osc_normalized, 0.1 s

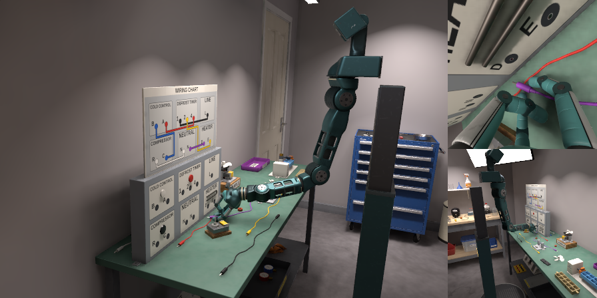R 555 238 872, 67 21 -72, -68 -21 -70, 33, tips 0 30 107, 19 11 153, -19 11 152. Base. Camera -61 1586 1504, 38 -90 -21, -92 -40 3

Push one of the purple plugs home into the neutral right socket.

[-0.001, 0.002, -0.008, 0.000, 0.000, 0.000, 0.57, 0.000, 0.000, 0.000, 0.000, 0.000, 0.000, 0.000, 0.000, 0.000, 0.000, 0.000, 0.000]
